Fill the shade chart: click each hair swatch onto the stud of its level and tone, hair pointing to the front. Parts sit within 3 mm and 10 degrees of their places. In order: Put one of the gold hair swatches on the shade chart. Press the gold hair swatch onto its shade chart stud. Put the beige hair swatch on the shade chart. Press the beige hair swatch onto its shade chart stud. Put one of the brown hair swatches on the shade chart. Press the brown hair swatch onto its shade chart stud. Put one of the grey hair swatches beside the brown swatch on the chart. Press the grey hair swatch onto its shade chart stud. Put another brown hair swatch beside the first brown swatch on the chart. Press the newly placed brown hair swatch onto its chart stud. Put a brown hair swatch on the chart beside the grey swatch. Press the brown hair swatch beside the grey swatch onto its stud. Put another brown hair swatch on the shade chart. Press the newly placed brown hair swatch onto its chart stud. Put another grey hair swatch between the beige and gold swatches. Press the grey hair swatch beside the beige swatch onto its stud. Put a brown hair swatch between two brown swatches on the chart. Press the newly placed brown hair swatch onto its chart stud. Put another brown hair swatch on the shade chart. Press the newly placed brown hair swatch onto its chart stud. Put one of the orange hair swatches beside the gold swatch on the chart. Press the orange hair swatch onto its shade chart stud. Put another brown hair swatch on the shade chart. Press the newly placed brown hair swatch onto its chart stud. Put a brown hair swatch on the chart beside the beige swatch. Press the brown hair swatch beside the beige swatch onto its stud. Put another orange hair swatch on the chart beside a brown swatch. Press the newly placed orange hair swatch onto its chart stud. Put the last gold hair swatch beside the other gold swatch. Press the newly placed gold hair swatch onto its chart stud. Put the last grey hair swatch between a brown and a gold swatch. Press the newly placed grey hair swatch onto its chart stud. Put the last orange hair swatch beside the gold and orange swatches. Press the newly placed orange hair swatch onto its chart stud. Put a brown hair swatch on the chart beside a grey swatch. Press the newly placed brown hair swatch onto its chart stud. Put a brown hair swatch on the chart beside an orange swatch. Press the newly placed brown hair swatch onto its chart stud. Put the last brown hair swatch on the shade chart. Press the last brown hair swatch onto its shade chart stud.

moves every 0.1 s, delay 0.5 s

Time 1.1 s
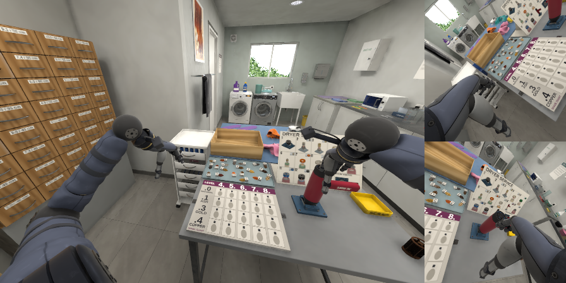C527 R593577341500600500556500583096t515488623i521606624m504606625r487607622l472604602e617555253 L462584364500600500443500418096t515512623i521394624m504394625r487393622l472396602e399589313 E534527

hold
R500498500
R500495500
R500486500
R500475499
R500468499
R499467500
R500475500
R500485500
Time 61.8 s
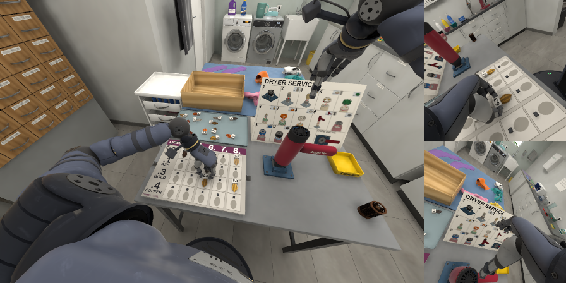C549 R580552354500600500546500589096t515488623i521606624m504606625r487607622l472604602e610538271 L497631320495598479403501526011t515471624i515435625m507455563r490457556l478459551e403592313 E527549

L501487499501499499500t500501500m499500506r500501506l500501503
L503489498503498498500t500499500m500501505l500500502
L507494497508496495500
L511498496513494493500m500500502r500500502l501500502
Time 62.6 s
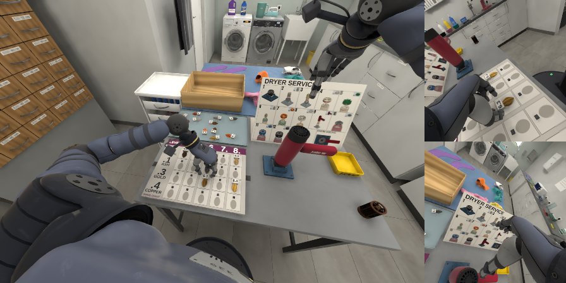C549 R580552354500600500546500589096t515488623i521606624m504606625r487607622l472604602e610538271 L497626320496598480403501525020t515478624i515429625m506456571r490460564l478460556e402591313 E527549

L500509500
L500512500
L500514500t500500501
L500516500
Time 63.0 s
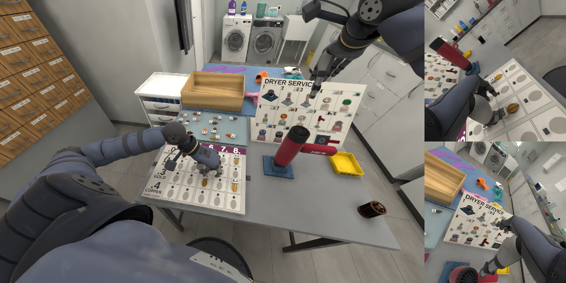C549 R580552354500600500546500589096t515488623i521606624m504606625r487607622l472604602e610538271 L502626319506600497402507518019t515477624i515429625m506457574r490460566l479460558e399590310 E527549

hold
hold
L501510501t501501502
L501505500
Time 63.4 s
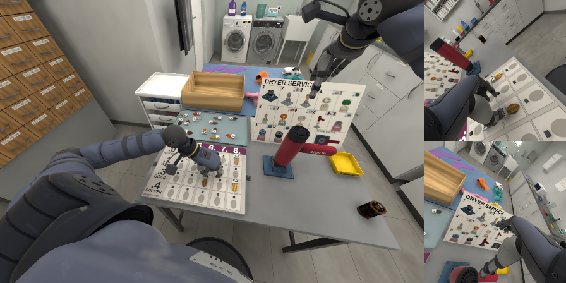C549 R580552354500600500546500589096t515488623i521606624m504606625r487607622l472604602e610538272 L502627320507600500402507517019t515477624i515429625m506457574r490460566l479460559e399591310 E527549

L501501500t501502502
L500497500
L500494500
L500491501500499499500t500500499
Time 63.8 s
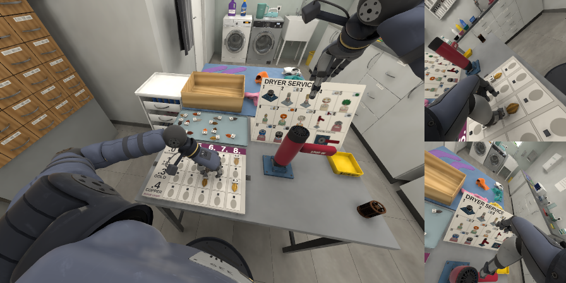C549 R580552354500600500546500589096t515488623i521606624m504606625r487607622l472604602e610538272 L502627320506600501402506517018t515476623i515429625m506457574r490460566l479460559e400591311 E527549

L500489507499496500500t499499499
L500490517499492500500
L500494532498484501500
L499498544497477501500
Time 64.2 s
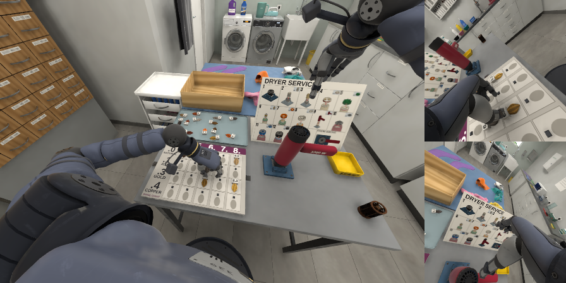C549 R580552354500600500546500589096t515488623i521606624m504606625r487607622l472604602e610538271 L502626319506600500402506517019t516477626i515429625m506457574r490460566l479460559e399590310 E527549

L499500555496471501500
L499500563496467500500
L499500566496466500500
L499500567496466500500
